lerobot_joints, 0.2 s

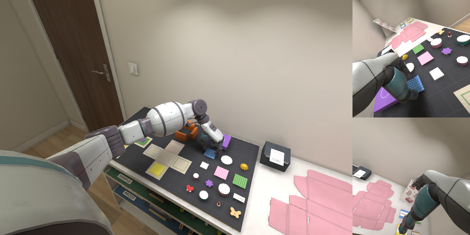R joints 81 70 -32 111 -107 95 -150, 632 -442 534, 0 0 -100, 100 0 0, 119, tips 21 -14 152, 30 130 154, 6 130 155. L joints 57 43 -43 76 89 -75 -66, 723 287 52, -1 0 -100, -16 99 0, 25, tips 22 -27 153, 22 -89 155, 9 -54 92. Torso joints 532. Base. Head 39 37. Camera 142 54 722, 62 51 -60, 63 -77 0
{"right_j1.pos": 80.6, "right_j2.pos": 69.9, "right_j3.pos": -31.8, "right_j4.pos": 110.6, "right_j5.pos": -107.0, "right_j6.pos": 94.6, "right_j7.pos": -150.0, "right_grip.pos": 100, "right_thumb_x.pos": 21.3, "right_thumb_y.pos": -13.6, "right_thumb_z.pos": 151.9, "right_index_x.pos": 29.9, "right_index_y.pos": 129.6, "right_index_z.pos": 153.6, "right_middle_x.pos": 5.8, "right_middle_y.pos": 130.3, "right_middle_z.pos": 154.5, "left_j1.pos": 56.9, "left_j2.pos": 42.8, "left_j3.pos": -42.6, "left_j4.pos": 76.2, "left_j5.pos": 89.2, "left_j6.pos": -74.6, "left_j7.pos": -66.1, "left_grip.pos": 21, "left_thumb_x.pos": 21.6, "left_thumb_y.pos": -26.6, "left_thumb_z.pos": 153.3, "left_index_x.pos": 22.5, "left_index_y.pos": -89.3, "left_index_z.pos": 154.8, "left_middle_x.pos": 8.9, "left_middle_y.pos": -54.1, "left_middle_z.pos": 92.4, "t1.pos": 531.6, "forward.pos": 0.0, "left.pos": 0.0, "turn_left.pos": 0.0, "pan.pos": 39.4, "tilt.pos": 37.1}

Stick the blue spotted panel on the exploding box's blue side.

{"right_j1.pos": 80.6, "right_j2.pos": 69.9, "right_j3.pos": -31.7, "right_j4.pos": 110.7, "right_j5.pos": -106.9, "right_j6.pos": 94.6, "right_j7.pos": -149.9, "right_grip.pos": 100, "right_thumb_x.pos": 21.2, "right_thumb_y.pos": -13.5, "right_thumb_z.pos": 151.9, "right_index_x.pos": 30.0, "right_index_y.pos": 129.5, "right_index_z.pos": 153.6, "right_middle_x.pos": 5.7, "right_middle_y.pos": 130.2, "right_middle_z.pos": 154.5, "left_j1.pos": 56.7, "left_j2.pos": 42.2, "left_j3.pos": -42.7, "left_j4.pos": 75.3, "left_j5.pos": 88.6, "left_j6.pos": -73.9, "left_j7.pos": -66.9, "left_grip.pos": 21, "left_thumb_x.pos": 21.4, "left_thumb_y.pos": -26.4, "left_thumb_z.pos": 153.3, "left_index_x.pos": 22.4, "left_index_y.pos": -89.1, "left_index_z.pos": 154.8, "left_middle_x.pos": 8.9, "left_middle_y.pos": -54.1, "left_middle_z.pos": 92.6, "t1.pos": 531.6, "forward.pos": 0.0, "left.pos": -0.1, "turn_left.pos": 0.0, "pan.pos": 39.3, "tilt.pos": 37.1}
